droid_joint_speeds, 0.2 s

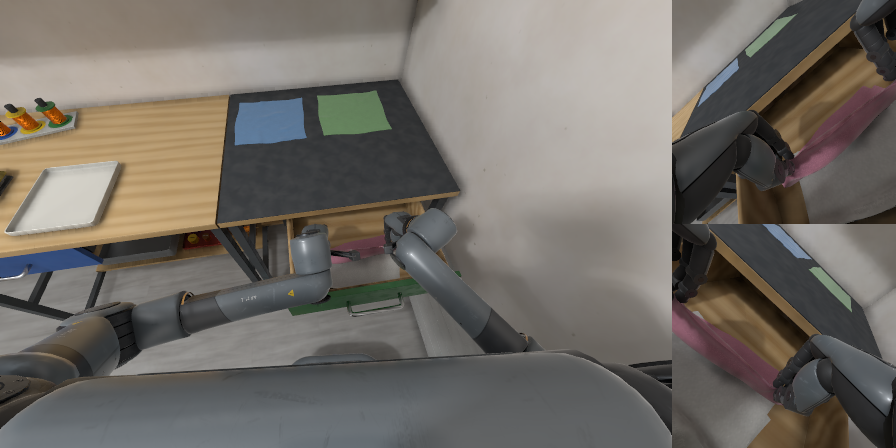R joints -7 31 -30 118 7 -65 28, 462 -178 752, -6 -2 -100, 98 20 -6, 0, tips 15 35 123, 24 48 124, 6 46 123, -14 43 56. L joints 24 34 -72 113 -2 -81 84, 438 20 753, -4 -1 -100, -100 -4 5, 0, tips 18 -39 122, 24 -53 125, 6 -46 123, -14 -43 56. Torso joints 648. Base. Head -3 57. Camera 120 -3 1389, 54 -3 -84, -5 -100 0

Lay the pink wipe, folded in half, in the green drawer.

[0.00, -0.01, -0.02, -0.02, 0.01, -0.05, 0.00, 1.00, 0.000, 0.000, 0.000, 0.000, 0.000, 0.000, 0.000, 0.000, 0.000, 0.000, 0.000, 0.000, -0.01, -0.02, 0.02, -0.01, 0.11, -0.02, -0.04, 1.00, 0.000, 0.000, 0.000, 0.000, 0.000, 0.000, 0.000, 0.000, 0.000, 0.000, 0.000, 0.000, 0.000, 0.000, 0.000, 0.00, 0.00, 0.00]
